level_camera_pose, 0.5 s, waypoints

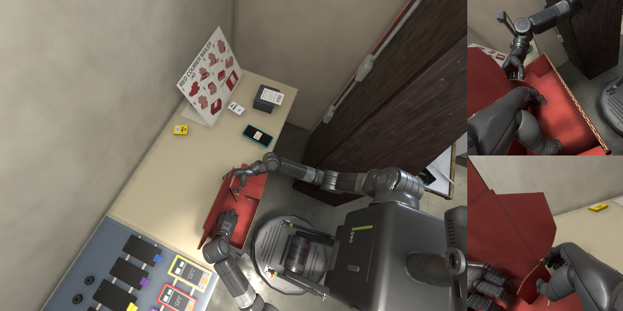R 10 969 237, -41 50 -76, -88 0 47, 31, tips 15 29 122, 21 74 125, 4 77 125, -12 80 122, -27 81 109. L 13 997 78, 3 100 0, -33 1 -94, 80, tips 16 1 124, 21 -90 126, 3 -98 124, -13 -93 122, -28 -94 107. Base. Camera 1873, 2 92 39, 100 -2 0
R503742309459550424412500547031t500500500i500500500m500500500r500500500l500500500 L503749270503600500467501406080t500500500i500500500m500500500r500500500l500500500 B500500500

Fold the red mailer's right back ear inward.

R500742306462550422410500543042t499483502i500498501m500495500r500492500l500493500 L504753269504600498467500406076t499497500i500498500m500502501
